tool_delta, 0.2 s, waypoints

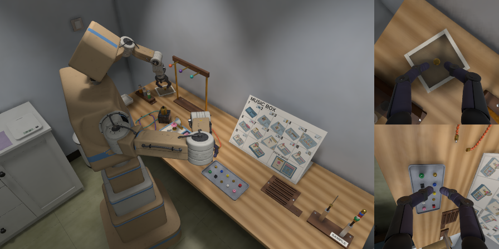R 94 958 771, 29 95 14, 69 -31 66, 12, tips 0 -15 146, 0 14 146. L -207 1028 1508, 5 92 40, 99 0 -12, 30, tips 0 23 146, 0 -23 147. Base. Camera 1069, -3 69 73, 100 4 0

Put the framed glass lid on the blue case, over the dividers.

R500500500500500500501t500499500i500500500 L501500514500500500499t500500499i500500500 B500500500
